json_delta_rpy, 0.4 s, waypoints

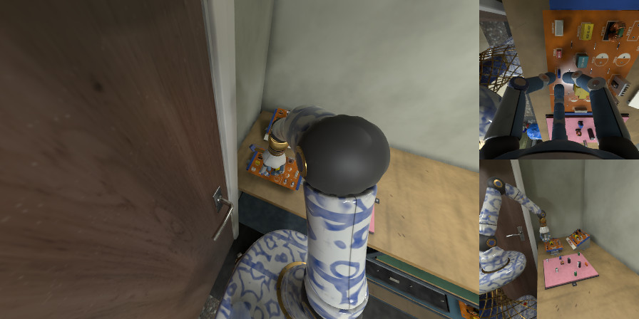R 408 231 62, 1 1 -100, 87 -50 0, 13, tips 0 -15 145, 13 8 146, -12 7 145. Base. Camera 6 183 677, 53 25 -81, 43 -90 0

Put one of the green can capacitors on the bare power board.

{"arm": {"position": {"x": 0.4, "y": -0.8, "z": 4.1}, "rotation": {"roll": -0.1, "pitch": 0.1, "yaw": 0.0}, "grip": 0.15, "thumb": {"thumb_x": 0.0, "thumb_y": -4.4, "thumb_z": 0.8}, "index": {"index_x": 4.4, "index_y": 2.7, "index_z": 0.7}, "middle": {"middle_x": -4.7, "middle_y": 2.0, "middle_z": 1.0}}}
